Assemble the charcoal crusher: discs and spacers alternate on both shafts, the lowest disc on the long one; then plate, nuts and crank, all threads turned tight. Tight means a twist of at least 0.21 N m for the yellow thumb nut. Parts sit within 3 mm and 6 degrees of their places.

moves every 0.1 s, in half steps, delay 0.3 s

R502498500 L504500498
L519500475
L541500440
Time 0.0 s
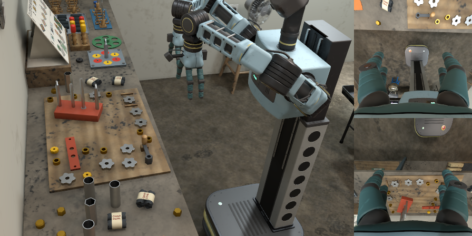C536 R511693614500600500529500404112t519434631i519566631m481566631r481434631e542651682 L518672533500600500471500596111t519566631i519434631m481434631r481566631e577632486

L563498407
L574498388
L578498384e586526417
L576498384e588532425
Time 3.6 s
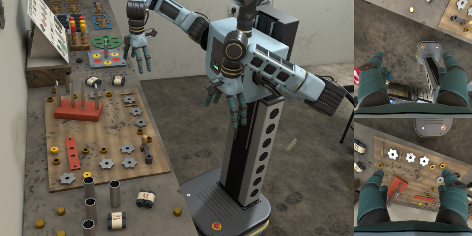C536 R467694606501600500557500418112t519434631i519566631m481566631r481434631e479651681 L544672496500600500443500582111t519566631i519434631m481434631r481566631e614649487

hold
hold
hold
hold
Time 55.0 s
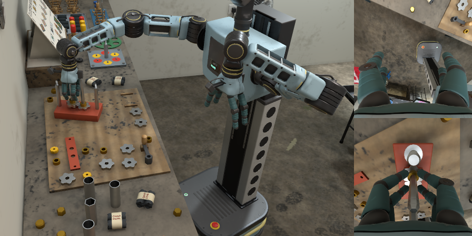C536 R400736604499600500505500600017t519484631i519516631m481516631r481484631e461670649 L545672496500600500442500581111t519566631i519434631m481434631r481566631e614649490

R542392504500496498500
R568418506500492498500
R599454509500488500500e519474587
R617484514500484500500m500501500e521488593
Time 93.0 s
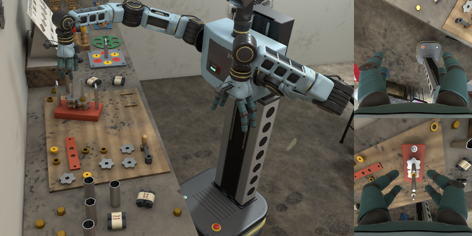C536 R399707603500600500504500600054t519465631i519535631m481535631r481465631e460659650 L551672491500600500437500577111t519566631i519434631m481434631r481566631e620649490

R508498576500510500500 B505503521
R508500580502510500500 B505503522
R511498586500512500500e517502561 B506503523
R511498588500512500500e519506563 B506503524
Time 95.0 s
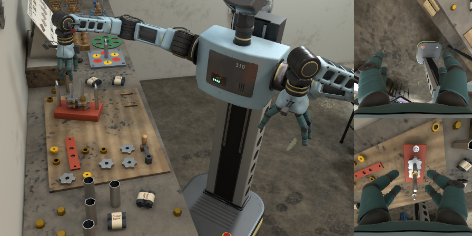C536 R399707602500600500504500600054t519465631i519535631m481535631r481465631e457675648 L588672476500600500415500552111t519566631i519434631m481434631r481566631e653649497

R507498566502508500500 B505502518
R507498564502508500500 B505502517
R507500560502508500500 B504502516
R507500554500508500500e517502523 B503502514
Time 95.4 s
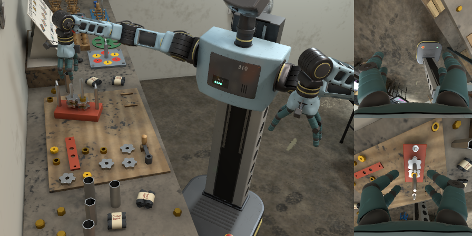C536 R399707603500600499504501600054t519465631i519535631m481535631r481465631e457681644 L594672475500600500412500547111t519566631i519434631m481434631r481566631e659649500

R509498548500506500500e517496523 B503502512
R506498542500506500500e515492521 B503501511
R504498534 B502501510
R503500528502504500500 B502501508
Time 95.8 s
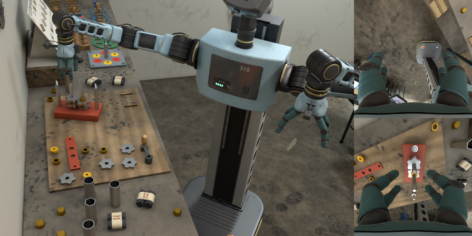C536 R399707603500600500504500600054t519465631i519535631m481535631r481465631e458683641 L599672474500600500410500543111t519566631i519434631m481434631r481566631e663649502

R503498524 B502501506
R505498518 B501500504
R503498512500502500500
hold
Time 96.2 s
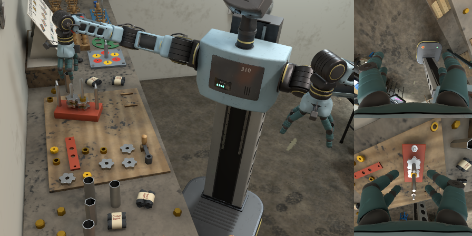C536 R399707603500600500504500600054t519465631i519535631m481535631r481465631e459682640 L602672474500600500409500541111t519566631i519434631m481434631r481566631e665649503

hold
hold
hold
R516502461500494500500t499505500i500495500m500495500r500505500e498486500
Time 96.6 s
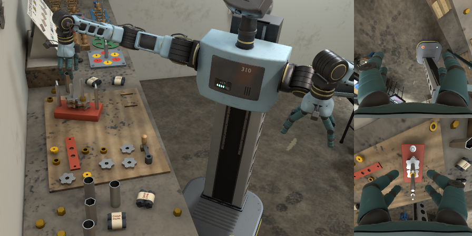C536 R399707604500600500504500600054t519465631i519535631m481535631r481465631e460683640 L603672474500600500408500540111t519566631i519434631m481434631r481566631e666649504

R530508424500488500500t499512500i500488500m500488500r500512500e496470500
R543524396500484500500t500512500i500488500m500488500r500512500e492462496
R544538390498484500500t500512500i500488500m500488500r500512500
R542554394498484500500t500501500i500497500m500497500r500502500
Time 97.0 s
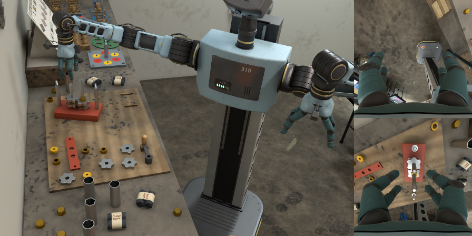C536 R400707601500600500503500600050t519467631i519533631m481533631r481467631e459682640 L603672474500600500408500540111t519566631i519434631m481434631r481566631e666649504

R541564398498484500500t500506498i500490497m500490497r500510497
R539570402498484498500t500504500i500495500m500495500r500505500
R541572402498484498500t500504500
R539572400498484500500t500500501i500501501m500502501r500499501
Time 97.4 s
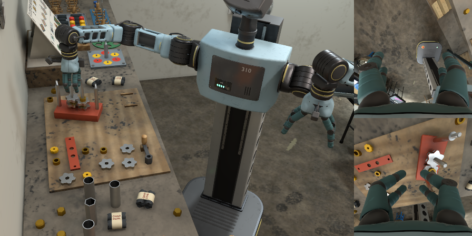C536 R407714583499600501494499600028t518478631i519522631m481522631r481477631e458677638 L603672474500600500408500540111t519566631i519434631m481434631r481566631e666649504

R541572400498484500500t500504499i500492498m500492498r500508498
R539572400498484500500t500499500i500499500m500499500r500501500
R539572402498486500500t500504499i500492498m500492498r500508498
R537570404498486500500t500499501i500503501m500503501r500497501
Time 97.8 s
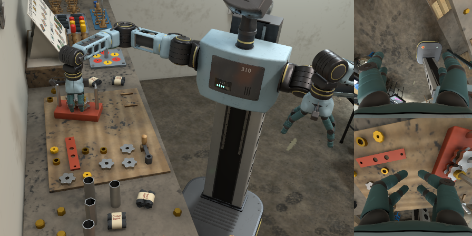C536 R414727566500600501484499599020t518482631i519517631m481518631r481482631e454676632 L603672474500600500408500540111t519566631i519434631m481434631r481566631e666649504

R535566410496486500500
R530552428496488500500
R521536449
R513520471498496500500
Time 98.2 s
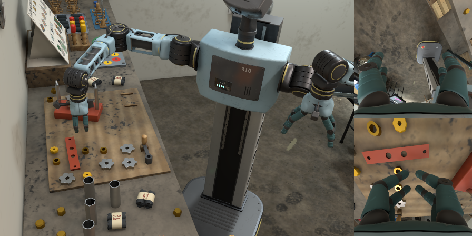C536 R420739550500600501476499597014t518484630i519513630m481513630r481486630e448674621 L603672474500600500408500540111t519566631i519434631m481434631r481566631e666649504

hold
hold
hold
hold
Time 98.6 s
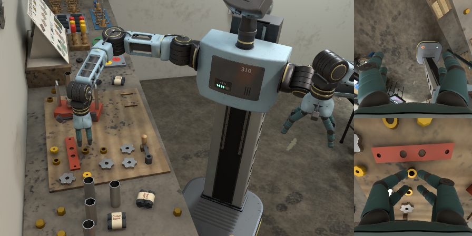C536 R423745541500600500472500596018t518483631i519516631m481516631r481483631e446674613 L603672474500600500408500540111t519566631i519434631m481434631r481566631e666649504

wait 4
R502498500
hold
hold
R500524500500498502500
R498546500
R498558500
R500548500t500505500i500496500m500496500r500504500
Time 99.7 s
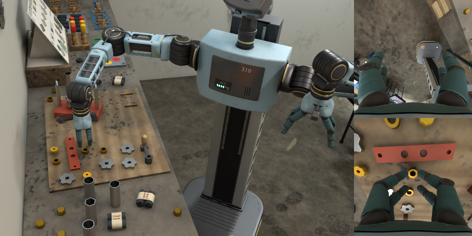C536 R423745541500600500472500596018t518483631i519516631m481517631r481483631e446674612 L603672474500600500408500540111t519566631i519434631m481434631r481566631e666649504

R502532500
R502518502t500505500i500495500m500495500r500504500
R502508502t500505500i500495500m500495500r500504500
Rt500505500i500495500m500495500r500504500
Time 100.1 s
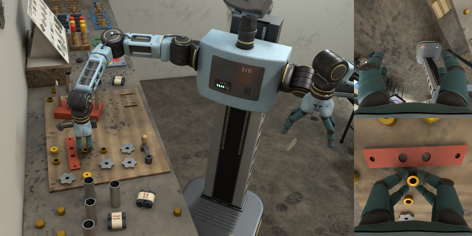C536 R423754540500600500471500596014t518485631i519515631m481515631r481484631e445675610 L603672474500600500408500540111t519566631i519434631m481434631r481566631e666649504

Rt500505500i500495500m500495500r500505500
Rt500505500i500495500m500495500r500505500
Rt500504500i500495500m500495500r500505500
Rr500505500
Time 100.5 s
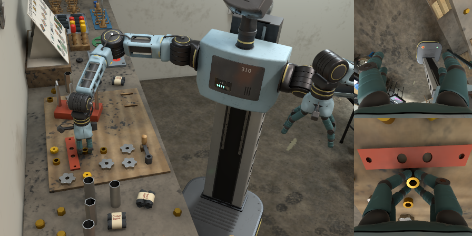C536 R423756541500600500471500596002t518491631i519510631m481510631r481489631e445676610 L603672474500600500408500540111t519566631i519434631m481434631r481566631e666649504

Rt500504498i500495498m500495498r500505498
Rt500509496i500487494m500487494r500512494
Rt500514493i500480489m500481489r500519490
R500494504t500514493i500480489m500480489r500519490
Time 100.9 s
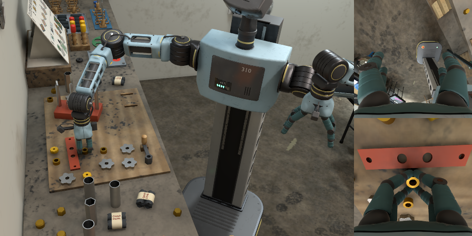C536 R423756540500600500471500596000t519494632i519507632m481507632r481493632e445676610 L603672474500600500408500540111t519566631i519434631m481434631r481566631e666649504

R493466524500504500500m500484491
R483436551500508500500r500516491
R472416578500512500500
R467414596500514500500
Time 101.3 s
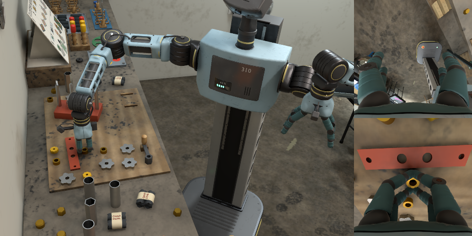C536 R423756541500600500471500596000t519497630i519504630m481502630r481496630e445676610 L603672474500600500408500540111t519566631i519434631m481434631r481566631e666649504

R463416604500516500500
R462418608500516498500e536508572
R462418608502518498500e535510564
R462418608502518498500e533516554
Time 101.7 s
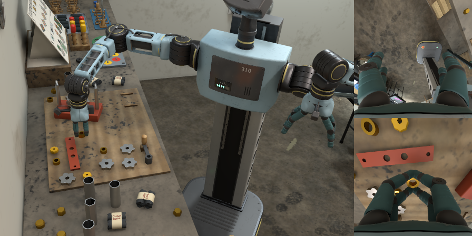C536 R418743553499600499477500597000t519497630i519504630m481502630r481496630e448675621 L603672474500600500408500540111t519566631i519434631m481434631r481566631e666649504

R464418608502518500500
R464420608502516500500
R462420610502516500500
R462420608502516500500
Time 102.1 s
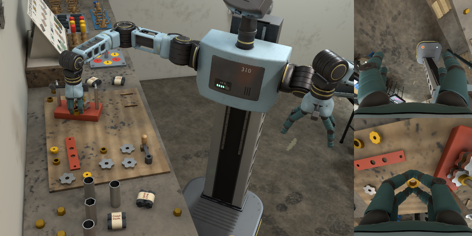C536 R411729571500600499487501599000t519497630i519504630m481502630r481496630e454676633 L603672474500600500408500540111t519566631i519434631m481434631r481566631e666649504

R462426608502518500500e515486521
R465434604502516500500e513474519
R472452586502514500500e511470515
R479466563502510500500e509470512 Le502496502
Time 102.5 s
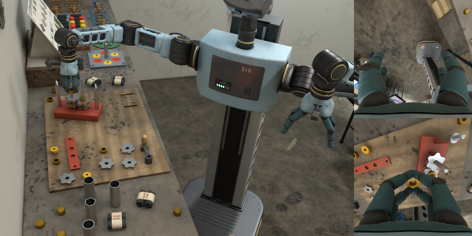C536 R404716589500600499497501600000t519497630i519504630m481502630r481496630e459677640 L603672474500600500408500540111t519566631i519434631m481434631r481566631e666649504

R488482537e504476504
Re502482502
Rt499509495i500485492m500487493r500513493
hold
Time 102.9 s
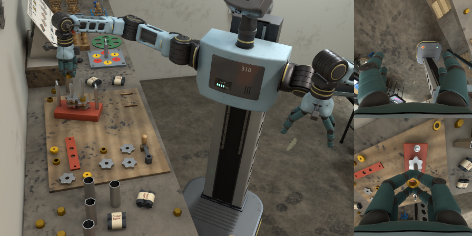C536 R399708603501600499504501600000t519497630i519504630m481502630r481496630e461673642 L603672474500600500408500540111t519566631i519434631m481434631r481566631e666649504

hold
Rt499507496i500487493m500489494r500511494
Rt500507497i500488494r500510495
hold
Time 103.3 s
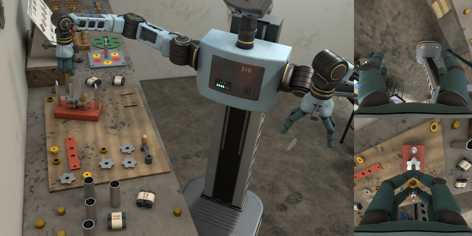C536 R398707604500600500505500600000t519498630i519504630m481502630r481496630e461671643 L603672474500600500408500540111t519566631i519434631m481434631r481566631e666649504

Rr500511495
Ri500487493r500511494
Rt499508496r500512494
R504502502i500486493m500488494
R506522504500500502500t499509496
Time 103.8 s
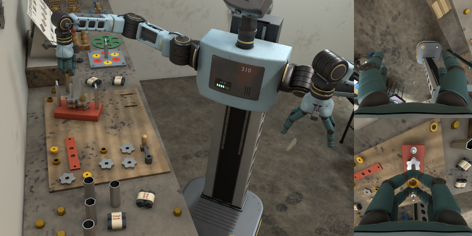C536 R398707604500600500505500600000t519497630i519504631m481502630r481496630e461671643 L603672474500600500408500540111t519566631i519434631m481434631r481566631e666649504

R508544504i500486492m500488493r500513493
R508554504i500485492m500487493
R506548502500500502500t499509495i500484491m500486492r500514492
R504538502i500485492m500487493r500514493
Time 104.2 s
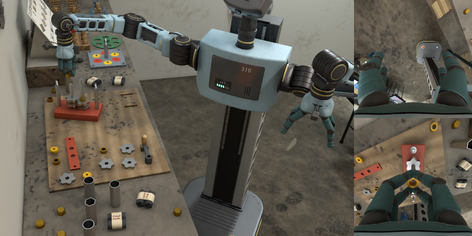C536 R399709604500600500505500600000t519498630i519504631m481502630r481496630e462671643 L603672474500600500408500540111t519566631i519434631m481434631r481566631e666649504

R502534502i500484491m500486492r500514492
R502544502t499510494i500482490m500485491r500516491
R502560502t499511495m500484491
R502572502e500510502
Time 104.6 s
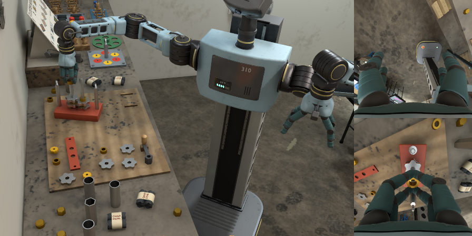C536 R399718604499600501505499600000t519498630i519504631m481502630r481496630e463671645 L603672474500600500408500540111t519566631i519434631m481434631r481566631e666649504

R502572502e500514502
R502552500e500510500
R502530500
R502512502t500505496i500489493m500491494r500510494
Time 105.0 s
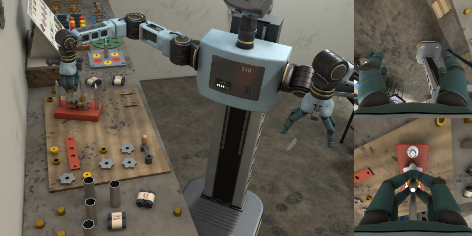C536 R399728604499600501505499600000t519498630i519504631m481502630r481496630e464671645 L603672474500600500408500540111t519566631i519434631m481434631r481566631e666649504

Rt500494499i500501498m500504499r500498499
Rt499487501i500511500m500513501r500489501
Rt499486502i500513501m500515502r500487502
Rt499488502i500513502m500515503r500487502
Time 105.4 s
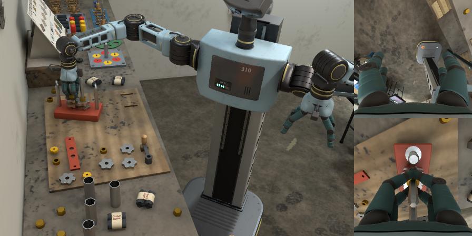C536 R399734604499600501505499600000t519498630i519504630m481502629r481496630e464673645 L603672474500600500408500540111t519566631i519434631m481434631r481566631e666648504

Rt500495500i500506501m500507501r500494501
Rt500499500i500502500m500501500r500498500
Rt500501500r500501500
Ri500499500
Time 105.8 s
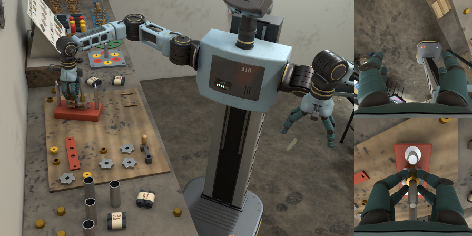C536 R399734604499600500505500600017t518483631i519516631m481517631r481484631e464673645 L603672474500600500408500540111t519566631i519434631m481434631r481566631e666649504

Rt500501500
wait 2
R502452500t500488500i500512500m500512500r500488500
R502406500498500498500t500482500i500519500m500518500r500481500
R504372494i500517500
R507372482e485494485
R509400451
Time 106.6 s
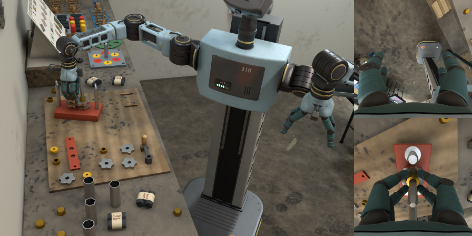C536 R399733604499600501505500600020t518482631i519518631m481518631r481482631e464672645 L603672474500600500408500540111t519566631i519434631m481434631r481566631e666649504

R512434421
R514476393t500499500
R518508377500498500500
R521532371
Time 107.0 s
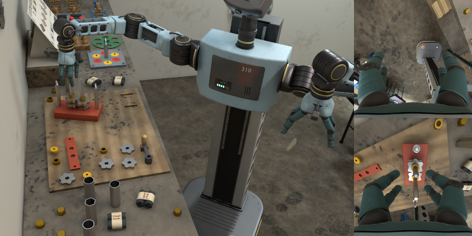C536 R400713601500600499505501600052t518466631i519534631m481534631r481466631e462671644 L603672474500600500408500540111t519566631i519434631m481434631r481566631e666649504

R521544371500498500500
R521550371500498500500
R519552369
R519552369498496500500
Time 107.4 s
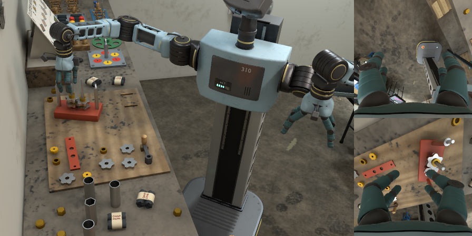C536 R402712582500600500504500600053t518466631i519534631m481534631r481465631e455671635 L603672474500600500408500540111t519566631i519434631m481434631r481566631e666649504

R519550369
R521550369
R521550371
R519552371498498502500e480514391
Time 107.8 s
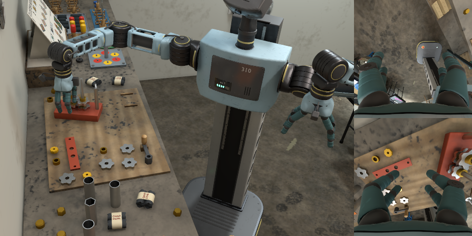C536 R406720559500600501503499600053t518465631i519534631m481534631r481465631e449672622 L603672474500600500408500540111t519566631i519434631m481434631r481566631e666649504

R519552369
R519550369
R519550371498498502500
R519552375
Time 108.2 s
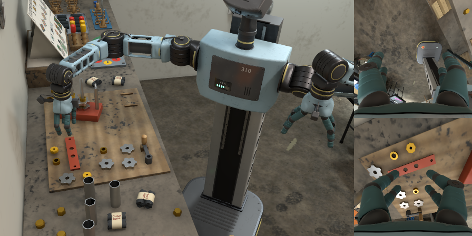C536 R409729537501600500502500600053t518465631i519534631m481534631r481465631e444675605 L603672474500600500408500540111t519566631i519434631m481434631r481566631e666649504

R516550385
R513544411498498502500
R509534441
R504522470
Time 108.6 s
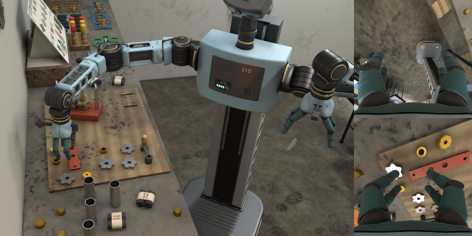C536 R413738515501600501501499600053t518465631i519534631m481534631r481465631e446678584 L603672474500600500408500540111t519566631i519434631m481434631r481566631e666649504

hold
hold
hold
hold
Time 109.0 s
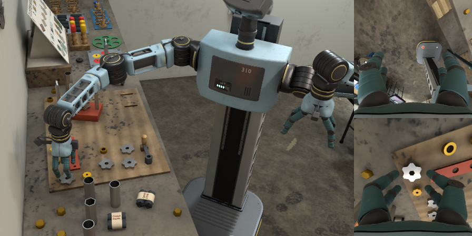C536 R414745502500600500500500600053t518465631i519534631m481534631r481465631e450681570 L603672474500600500408500540111t519566631i519434631m481434631r481566631e666649504

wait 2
R500524502
R500546504500498500500
R502558504
R502548504t500505500i500495500m500495500r500505500
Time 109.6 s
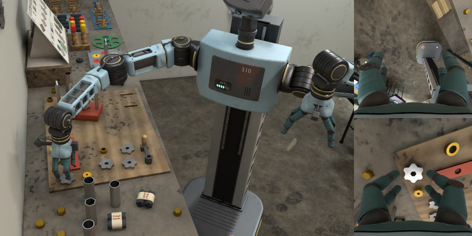C536 R414746502500600500500500600053t518465631i519534631m481534631r481465631e450682569 L603672474500600500408500540111t519566631i519434631m481434631r481566631e666649504

R502532502500500500500
R500518502t500505500i500495500m500495500r500505500
Rt500505500i500495500m500499500r500505500
Rt500501500i500495500r500500499
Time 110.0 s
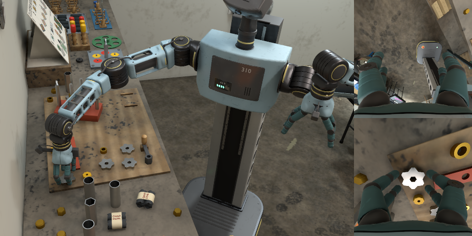C536 R414754502500600500499500600052t518466631i519534631m481534631r481466631e452685568 L603672474500600500408500540111t519566631i519434631m481434631r481566631e666649504

Rt500504499i500494499m500494499r500506499
Rt500509498i500486497m500484497r500515497
R502500502t500515496i500478493m500476494r500524494
Rt500515496i500477493m500475493r500525493
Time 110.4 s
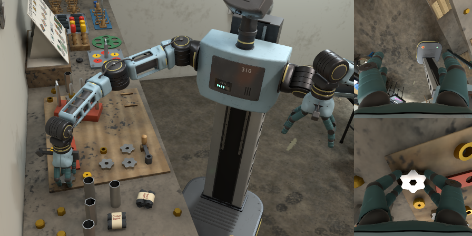C536 R414756502500600500499500600042t518471631i519529631m481531631r481469631e452686567 L603672474500600500408500540111t519566631i519434631m481434631r481566631e666649504

Rr500524493
R502494504
R501460512
R501424526
R499408554
R500414584500502500500
R498428610
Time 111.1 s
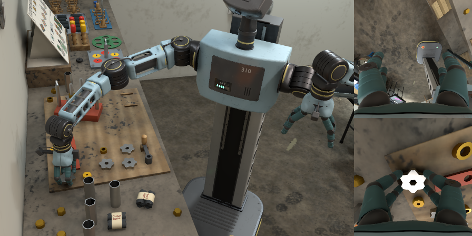C536 R414753503500600500499500600039t519473631i519528631m481530631r481471631e452685568 L603672474500600500408500540111t519566631i519434631m481434631r481566631e666649504

R498438622500504498500
R499442628
R499444630
R499444630
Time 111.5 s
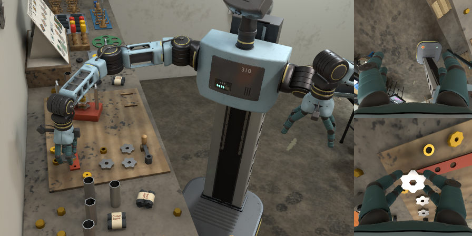C536 R414740516499600500500500600039t519473631i519528631m481530631r481471631e446679584 L603672474500600500408500540111t519566631i519434631m481434631r481566631e666649504

R499446630502502500500
R499446630
R497446630502504500500
R497446630
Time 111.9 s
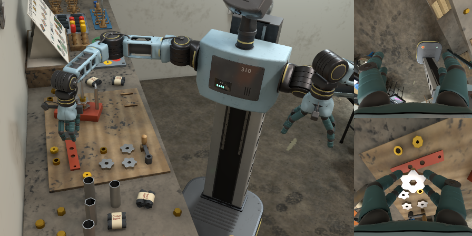C536 R413731538500600499501501600039t519473631i519528631m481530631r481471631e445675606 L603672474500600500408500540111t519566631i519434631m481434631r481566631e666649504

R499446630
R499444630500502498500e547490586
R499444630e550496579
R499446630500504498500
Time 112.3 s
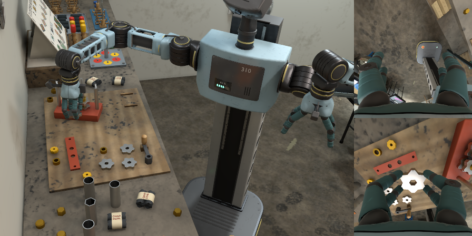C536 R412722560499600500503500600039t519473631i519528631m481530631r481471631e449672624 L603672474500600500408500540111t519566631i519434631m481434631r481566631e666649504

R499450630
R499456628
R498462620502502500500e553484551
R499474598e544484540
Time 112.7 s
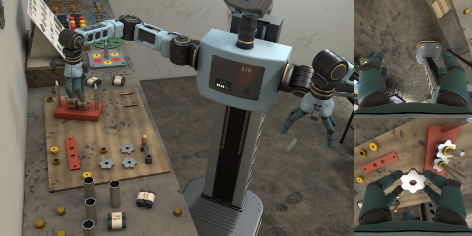C536 R411713581500600499504501600039t519473631i519528631m481530631r481471631e458670639 L603672474500600500408500540111t519566631i519434631m481434631r481566631e666648504

R500484570e531486526
R500492540
hold
R502498506
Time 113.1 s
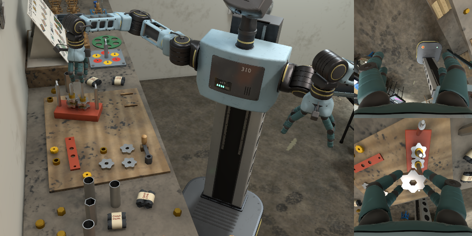C536 R410708600500600500505500600039t519473631i519528631m481530631r481471631e467669648 L603672474500600500408500540111t519566631i519434631m481434631r481566631e666649504

hold
hold
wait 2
R502504500
R502510500
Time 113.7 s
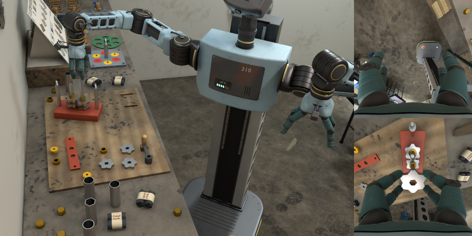C536 R410708604500600500505500600039t519473631i519528631m481530631r481471631e469668650 L603672474500600500408500540111t519566631i519434631m481434631r481566631e666648504

R502518500
R502526502
R502544502
R502558502
R502570502
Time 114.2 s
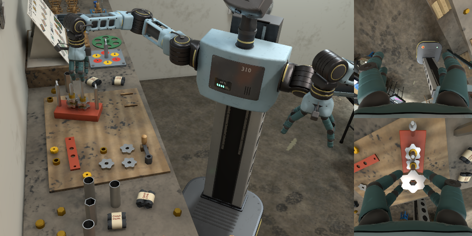C536 R410710603500600500505500600039t519473631i519528631m481530631r481471631e469668650 L603672474500600500408500540111t519566631i519434631m481434631r481566631e666648504

R502572502
R502574502e504512504
R502570502
R502552500
